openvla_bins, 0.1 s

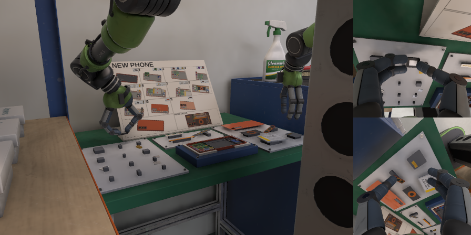R 377 -19 863, 2 97 23, -5 23 -97, 65, tips 0 -42 146, 12 40 147, -12 40 147. L -171 51 815, 8 96 26, 87 -19 45, 16, tips 0 17 129, 12 -16 130, -12 -16 130. Base. Camera 271, -2 -97 -23

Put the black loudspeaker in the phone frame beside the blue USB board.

128 128 128 128 128 128 132 128 128 128 128 128 128 128 128 128 145 126 125 128 128 128 26 128 128 128 128 128 128 128 128 128 128 128 128
